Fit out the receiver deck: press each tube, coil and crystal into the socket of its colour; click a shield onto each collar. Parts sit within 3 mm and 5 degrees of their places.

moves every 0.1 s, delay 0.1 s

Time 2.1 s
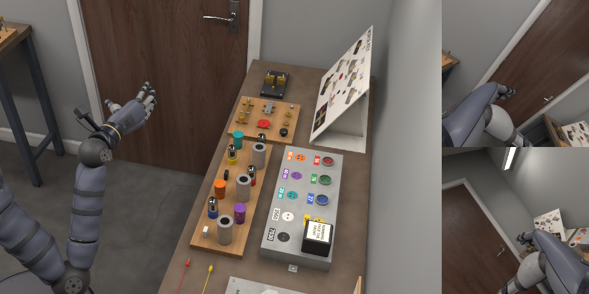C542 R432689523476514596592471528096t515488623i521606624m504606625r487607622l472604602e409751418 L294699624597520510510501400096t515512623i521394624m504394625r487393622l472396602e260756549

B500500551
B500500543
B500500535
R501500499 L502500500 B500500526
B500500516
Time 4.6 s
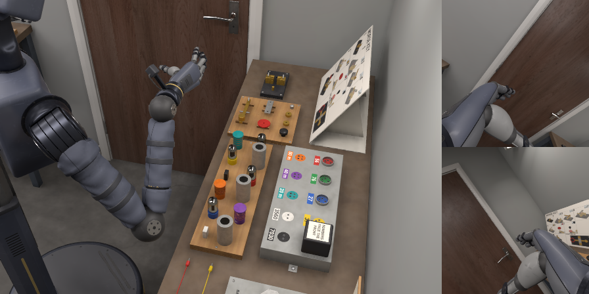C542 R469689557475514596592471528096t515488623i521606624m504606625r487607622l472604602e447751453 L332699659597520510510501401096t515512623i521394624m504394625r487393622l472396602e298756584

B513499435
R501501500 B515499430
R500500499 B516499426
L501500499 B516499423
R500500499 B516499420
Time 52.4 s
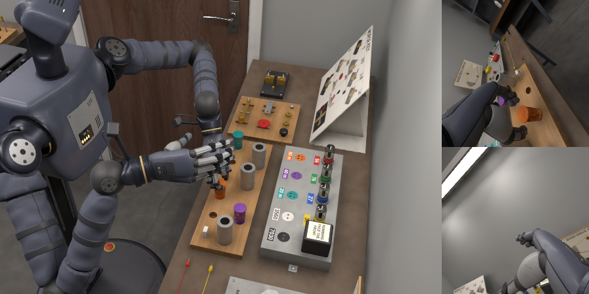C542 R490669447562514577577471443096t515488623i521606624m504606625r487607622l472604602e409740397 L496757501531595496511500599046t515484624i524423625m506423626r490460566l479461560e477712605

L500515500t500496500i500505500m500506500
L500507500t500496500i500505500m500506500
Lt500496500i500505500m500506500
Lt500496500i500505500m500506500
Lt500496500i500505500m500506500
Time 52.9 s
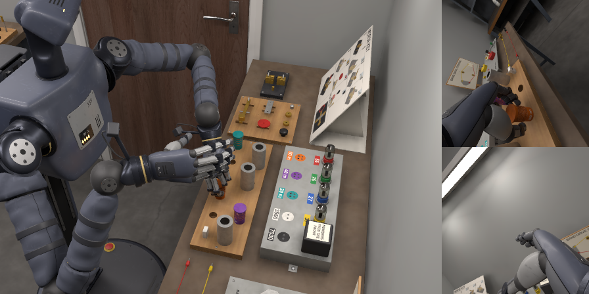C542 R490669447562514577577471443096t515488623i521606624m504606625r487607622l472604602e409740397 L496762501531595496512500599031t515478624i524431625m506433626r490460566l479461560e477714605

Lt500496500i500505500m500506500
Lt500501500i500505500m500501499
Lt500495499i499502499m500503498
Lt501487497i499504498m500506497r500500498l500499498
L500498500t501483496i499505498m500507497r500500497l501500497
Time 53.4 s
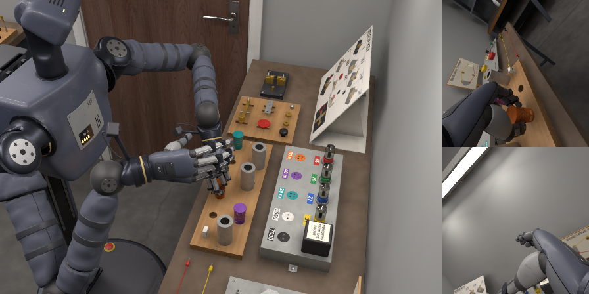C542 R490669447562514577577471443096t515488623i521606624m504606625r487607622l472604602e409740397 L496762501532595496512500599027t515477625i524436625m506436625r490460566l479461560e477714605

L500488500l501499497
L500476500i499506499m500508498r500500497l501499497
L503463501r500500497
L508454504500499500500i499507498m500508497l500500498
L518455510500496500500r500500497l500500498
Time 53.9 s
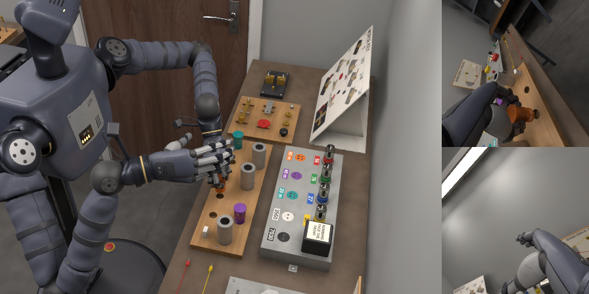C542 R490669447562514577577471443096t515488623i521606624m504606625r487607622l472604602e409740397 L497750501532595496511500599025t515475624i524435625m507436626r490460561l479460555e479708606

L528462515500494501500t501485497l500500498
L537474519500492501500t501482496i498508498m499509497r500499497l500499498
L543485522500491501500t501480495m499510496l500499498
L546494524500490501500i498509497
L547498525500490501500r499499499l500499499
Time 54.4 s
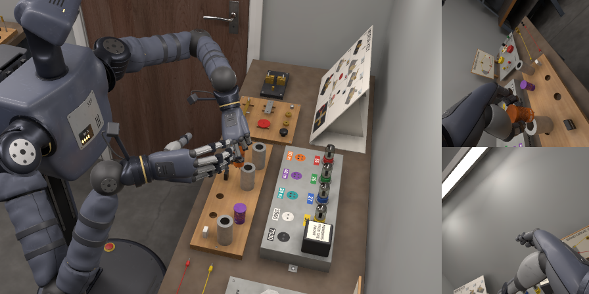C542 R490669447562514577577471443096t515488623i521606624m504606625r487607622l472604602e409740397 L515735511530595500498500600025t515475624i524435625m506436626r491459557l479459552e478702610

L547499525500490501500i499510497l500499499
L547499524500490500500e501495500
L546500524500489500500r500498499
L546501524500489500500
L546504524500490501500
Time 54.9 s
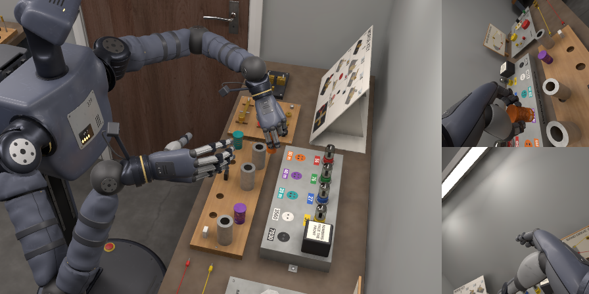C542 R490669447562514577577471443096t515488623i521606624m504606625r487607622l472604602e409740397 L540735525528596506478500598024t515475624i524435625m506436626r490458556l478458551e478700609

L544509523500491501500
L538519520500492500500
L530528516500493500500
L517528509
L506522503
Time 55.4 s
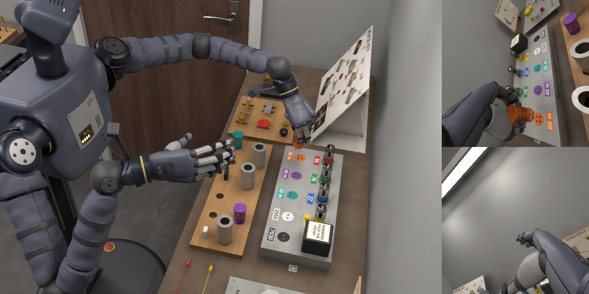C542 R490669447562514577577471443096t515488623i521606624m504606625r487607622l472604602e409740397 L560745536525596509464500593024t515475624i524435625m506436626r490457556l478458551e481704604

L501512501
L499504500
hold
hold
L500503499501502499500t501477493i498511497m500512495
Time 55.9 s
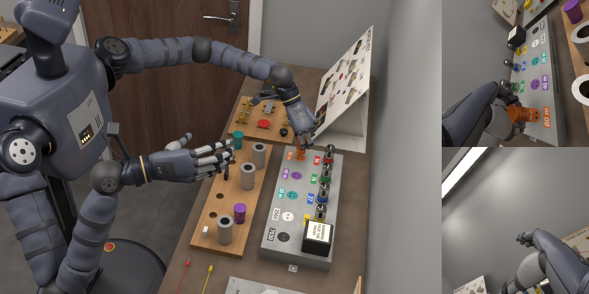C542 R490669447562514577577471443096t515488623i521606624m504606625r487607622l472604602e409740397 L561749536525596509464500593024t515475624i524435625m506436626r490457556l478458551e481705604

L500506498502504498500t502473491i498513496m500514494
L500506498
L500505499501501499500t502473491m499514494
L500506500
L499507500
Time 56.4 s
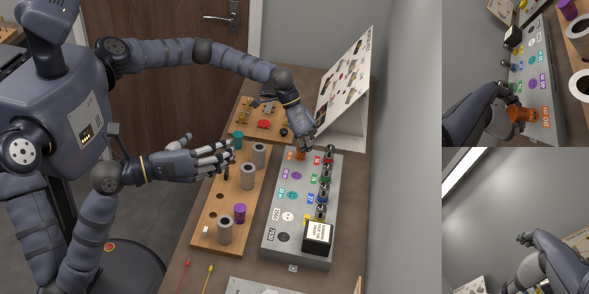C542 R490669447562514577577471443096t515488623i521606624m504606625r487607622l472604602e409740397 L561752536528595511468499595024t515475624i524436625m507436626r490457556l478458551e481706604

hold
L500501500
hold
hold
L500502500t503467487i497517494m499517492
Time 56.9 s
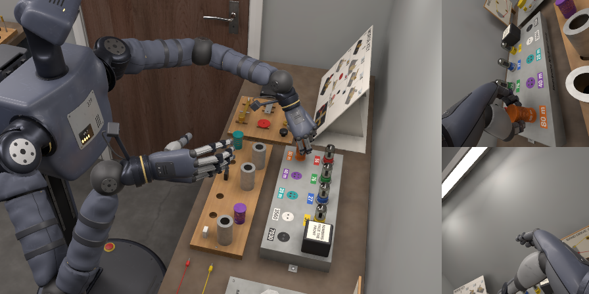C542 R490669447562514577577471443096t515488623i521606624m504606625r487607622l472604602e409740397 L561753536528595511468499595024t515474624i524436625m506436626r490457556l478458551e481707603

L500505500t506451473i496526489m499526486r500500501
L500508500t508446466i495529486m498529483
L500509500t508445465i492531485m499532482r499500500
L500513500t509445465i488526487m500533481r500500499
L501518500i491529486m499534480e500503499
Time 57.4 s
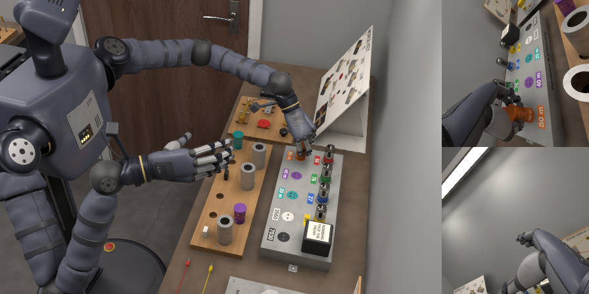C542 R489669447562514577577471443096t515488623i521606624m504606625r487607622l472604602e409740397 L561756536529595510468500595020t513472624i527438625m505436626r490457556l478458551e480708603

L501522501
L502525501
L502525501
hold
L503524502t513443464m500532481
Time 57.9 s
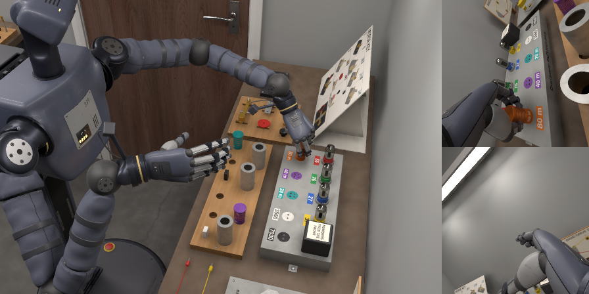C542 R488669447562514577577471443096t515488623i521606624m504606625r487607622l472604602e409740397 L560756535530595509467501594021t510475624i525441624m504438626r490457556l478458551e480708604

hold
L503521502t512445467i494525488m500530482
L503509502t511450474i495521491m500527486
L503496502t510453478i495519492m500524487
L502494502t509456480i495518493m500523488
L501495501t507459482i494517493m499523488
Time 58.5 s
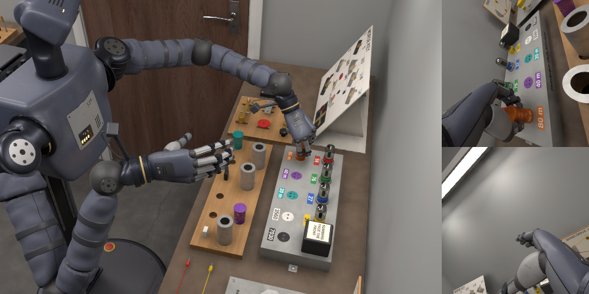C542 R490669447562514577577471443096t515488623i521606624m504606625r487607622l472604602e409740397 L561756536527596510468499595022t513475624i526439625m508437626r490457556l478458551e481707604

Lt505460483m497522489
Lt505461484i495517493m496522489
Lt505470490i497513495m500516492
L503496501t503490498i500505498m505506497
L502497501t501501500i500499500m505498500
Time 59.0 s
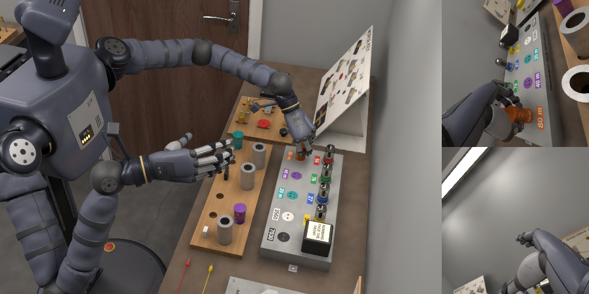C542 R490669447562514577577471443096t515488623i521606624m504606625r487607622l472604602e409740397 L561756536527596510468499595023t513476624i526439625m503438626r490457556l478458551e481707604

Lt500502499i500498500m502497500
Lt500503499i499498500m501496500
L500499500t500504500i500497500m501496500
L500497500t501508500i500489500m501489499r500502504l500502504
L499488500t501511500i499480500m501484499r500501504l500501503
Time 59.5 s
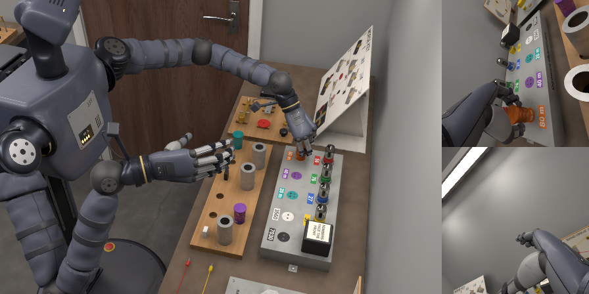C542 R490669447562514577577471443096t515488623i521606624m504606625r487607622l472604602e409740397 L561754536528595511468499595036t513481624i526432625m507430626r490458557l478459552e481707604

L497479501t502508500i498486500m500487499r500502507l501502506
L485477507500502500500m500494500l500500503
L471480512500505500500r500501505l500500503
L460489518500506500500t500500501r500500502l500500502
L455497520499507500500r500500502
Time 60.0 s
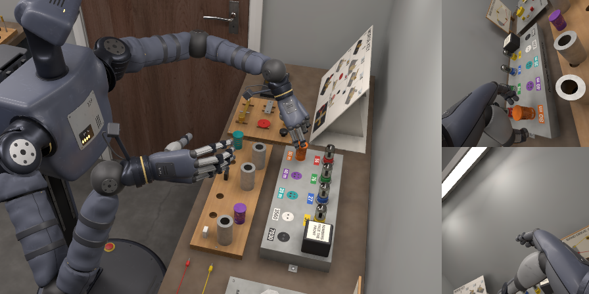C542 R490669447562514577577471443096t515488623i521606624m504606625r487607622l472604602e409740397 L550745540529595509473499596057t515489624i524418625m507418626r490460565l478460558e474702613

L453500521500507500500t500499500
L453500520500507500500l501500501
L453501519500508500500
L454502520500508500500l500501501
L456502520499507500500l500501501
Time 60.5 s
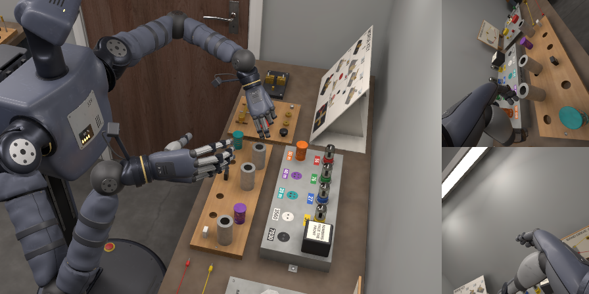C542 R490669447562514577577471443096t515488623i521606624m504606625r487607622l472604602e409740397 L525745551531595505487499599056t515488624i524418625m507418626r490460566l479460559e455692630

L459503518499506500500
L469504513500505500500
L480506508
L491504504500502501500
L498502501
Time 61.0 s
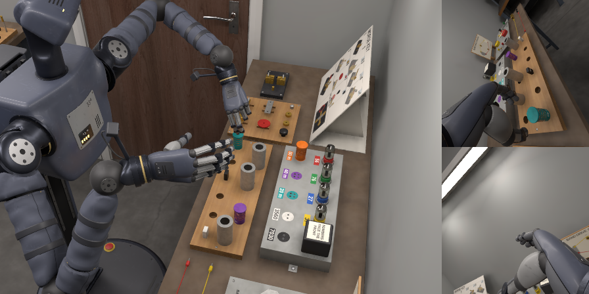C542 R490669447562514577577471443096t515488623i521606624m504606625r487607622l472604602e409740397 L511747557532595502494500600056t515488624i524418625m507418626r490460566l479461560e443682635

L501500501500500500500
L500500500
hold
L500502500t500496500i500504500m500505500
L500512500500496500500t500495500i500505500
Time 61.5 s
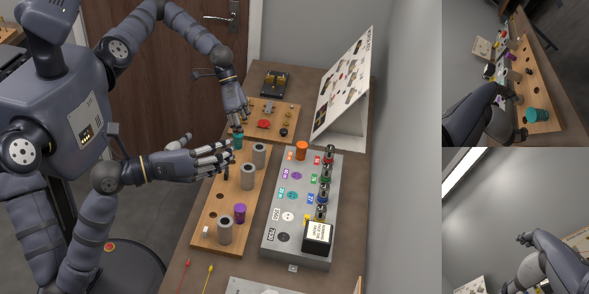C542 R490669447562514577577471443096t515488623i521606624m504606625r487607622l472604602e409740397 L511747557532595502494500600054t515488624i524419625m507419626r490460566l479461560e443682635

L500523500500493500500t500495500i500505500m500506499
L500529500500492500500t500496500i500505500m500506500
L500530500500492500500t500496500i500505500m500505500
L499523500500492500500i500505500m500505500
L500514500500493500500t500496500i500505500m500505500
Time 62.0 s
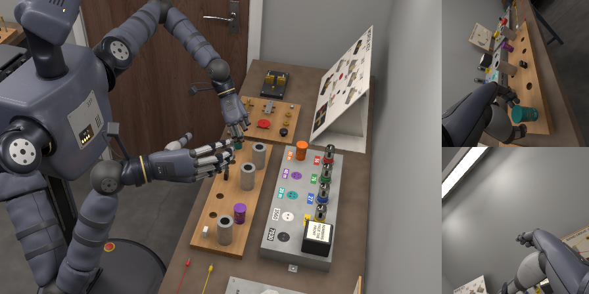C542 R490669447562514577577471443096t515488623i521606624m504606625r487607622l472604602e409740397 L511761557531595507480500598039t515481624i524427625m507428625r490460566l479461560e445685634

L500506499t500496500i500505500m500505500
Lt500496500i500505500m500505500
Lt500496500i500505500m500505500
Lt500496500i500505500m500505500
Lt500501500i500505500m499500500
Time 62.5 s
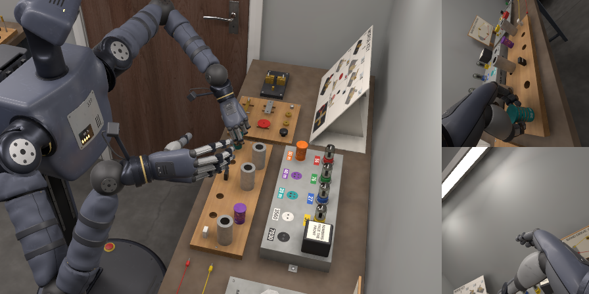C542 R490669447562514577577471443096t515488623i521606624m504606625r487607622l472604602e409740397 L511762557531595507477500597028t515477624i524434625m507435626r490460566l479461560e446686634

Lt500497500i500501500m499502499
Lt501488498i499503499m499505498r500500498l500500498
Lt501483496i499505498m500508497r500500497l501500497
L500498500t501486496m500507497
L500489500i499507498r500500497l501499497
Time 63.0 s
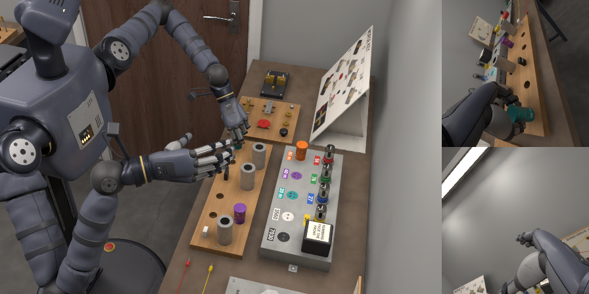C542 R490669447562514577577471443096t515488623i521606624m504606625r487607622l472604602e409740397 L511762557531595507477500597025t515475624i524435625m506436625r490460563l479461557e446686634

L500476500t501487497r500500497
L502463497t501486497l500500498
L504455492m500507498r500500497l500500498
L510456482500502500500t501485496l500500498
L517462473500503501500t501484496i499508498m500508497r500499497l500499498
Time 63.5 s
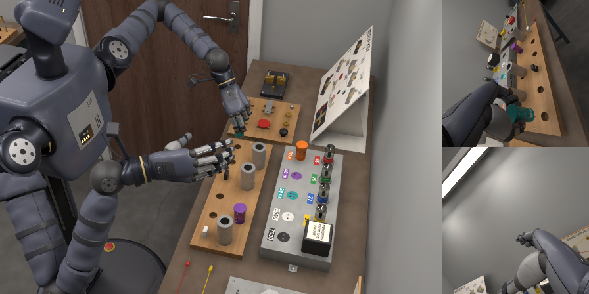C542 R489669447562514577577471443096t515488623i521606624m504606625r487607622l472604602e409740397 L513743553531595507478500598025t515475624i524435625m506436625r490460559l479460554e445684634

L523474465500504501500t501482495i499509497m500509496l500499498e540525481
L526485459500505501500t501481495m500510496e546526473
L528492456500505501500i498509497r499499499l500499499
L527498456500505501500l500499499
L527499456500505500500
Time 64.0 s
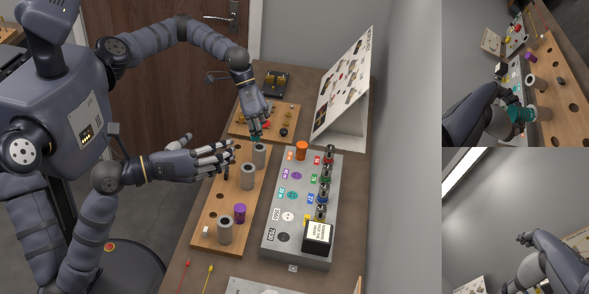C542 R490669447562514577577471443096t515488623i521606624m504606625r487607622l472604602e409740397 L527735532529596504487499599024t515475624i524435625m507436625r490459557l478459552e469698619

L527500456500505500500r500499499
L527500456500505500500
L528501456500505500500
L527505456500505500500
L526510458499505501500
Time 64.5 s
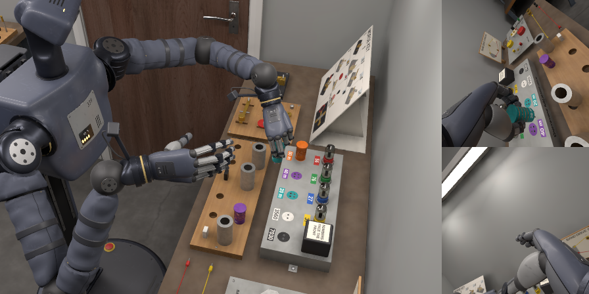C542 R490669447562514577577471443096t515488623i521606624m504606625r487607622l472604602e409740397 L542736508528596502496499600024t515475624i524435625m507436625r490458556l478458551e487705595

L523519464499504500500
L518527472500503500500
L510528485
L503523495
L500512500499500499500
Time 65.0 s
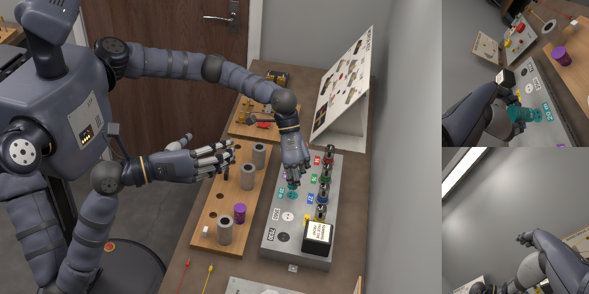C542 R490669447562514577577471443096t515488623i521606624m504606625r487607622l472604602e409740397 L550748495527596501501499600024t515475624i524435625m507436625r490458556l478458551e491710580

hold
hold
hold
L500503500500501498500t502477493i499510497m499511496r500499500e500498503
L500506499499502497500t503474491i498512496m499513494
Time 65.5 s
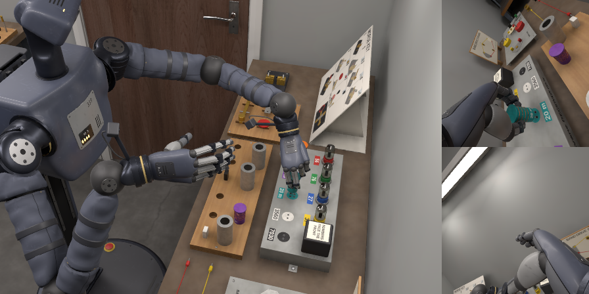C542 R490669447562514577577471443096t515488623i521606624m504606625r487607622l472604602e409740397 L550750495528596500502500600024t515475624i524435625m506436625r490458556l478458551e491710581

L500506499499501497500t503473491
L500506500500500499500t503472491i498514496m499514494
L500506500
L500506500
L500504500
